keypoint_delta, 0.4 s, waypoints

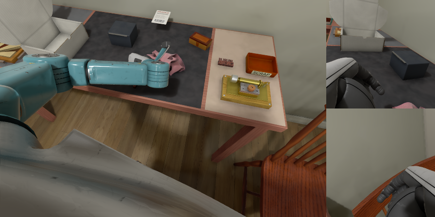R 576 325 156, -27 57 77, 94 0 33, 24, tips 15 19 124, 15 74 125, 6 44 74. L -74 462 500, 20 64 75, 96 1 -27, 21, tips 15 -22 124, 15 -72 125, 7 -44 74. Base. Head 26 60. Camera 546, 0 87 50, 100 0 0

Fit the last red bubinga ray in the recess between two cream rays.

R500500500504499501496499498t500500500i500500500m500500499 L469528423476491518483491506t500500500i500500500m500500500 E500500
